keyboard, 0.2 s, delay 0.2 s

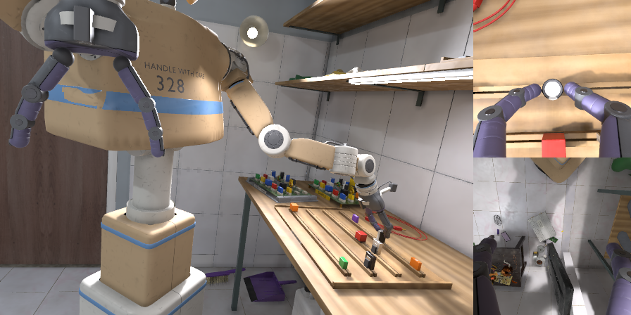R -160 65 335, 0 100 0, 98 0 18, 126, tips 0 -74 146, 0 74 147. L 498 349 858, 51 86 8, 15 1 -99, 27, tips 0 23 146, 0 -21 146. Base. Camera 1204, 2 19 98, 99 -11 0

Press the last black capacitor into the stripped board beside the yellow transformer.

L> x3 thumb 0 -5 0 index 0 6 0
